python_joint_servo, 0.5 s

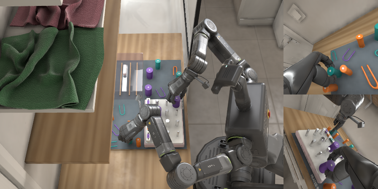R joints 139 32 -77 117 -83 78 -131, 431 -3 956, 1 -1 -100, 73 69 0, 29, tips 15 24 124, 24 67 125, 6 69 125, -10 43 56, -22 42 50. L joints 139 40 -99 96 76 -96 84, 617 230 915, 0 0 -100, -84 -55 0, 22, tips 15 -27 124, 24 -63 126, 6 -65 125, -10 -40 65, -21 -39 59. Torso joints 84. Base. Camera 345 879 2328, 16 -53 -83, -97 -24 -3
right.servo_j([2.420, 0.550, -1.341, 2.050, -1.447, 1.360, -2.287])
right.gripper.move(0.029)
right.move_thumb(0.015, 0.024, 0.124)
right.move_index(0.024, 0.067, 0.125)
right.move_middle(0.006, 0.069, 0.125)
right.move_ring(-0.010, 0.043, 0.056)
right.move_little(-0.022, 0.042, 0.050)
left.servo_j([2.433, 0.705, -1.729, 1.680, 1.327, -1.671, 1.472])
left.gripper.move(0.022)
left.move_thumb(0.015, -0.027, 0.124)
left.move_index(0.024, -0.063, 0.126)
left.move_middle(0.006, -0.065, 0.125)
left.move_ring(-0.010, -0.040, 0.065)
left.move_little(-0.021, -0.039, 0.059)
torso.move(0.084)
base.move(0.000, 0.000, 0.000)

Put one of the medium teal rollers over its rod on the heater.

right.servo_j([2.413, 0.551, -1.344, 2.056, -1.455, 1.355, -2.284])
right.gripper.move(0.035)
right.move_thumb(0.015, 0.021, 0.125)
right.move_index(0.024, 0.070, 0.126)
right.move_middle(0.006, 0.072, 0.126)
right.move_ring(-0.010, 0.042, 0.056)
right.move_little(-0.021, 0.041, 0.051)
left.gripper.move(0.006)
left.move_thumb(0.016, -0.038, 0.122)
left.move_index(0.023, -0.056, 0.124)
left.move_middle(0.006, -0.059, 0.124)
left.move_ring(-0.010, -0.040, 0.060)
left.move_little(-0.020, -0.039, 0.055)
